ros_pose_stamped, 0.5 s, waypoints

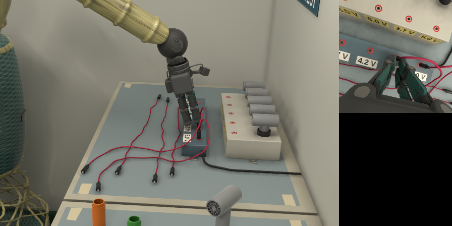R 772 -287 71, 28 -3 -96, -9 -100 0, 10. Camera 644 -1654 627, 4 93 -37, 100 -3 3
pose: {position: {x: 0.7725, y: -0.2870, z: 0.0711}, orientation: {x: 0.989, y: -0.044, z: 0.142, w: 0.007}}
gripper: {position: 0.0103}

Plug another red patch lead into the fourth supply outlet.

pose: {position: {x: 0.7725, y: -0.2869, z: 0.0591}, orientation: {x: 0.990, y: -0.043, z: 0.136, w: 0.006}}
gripper: {position: 0.0000}
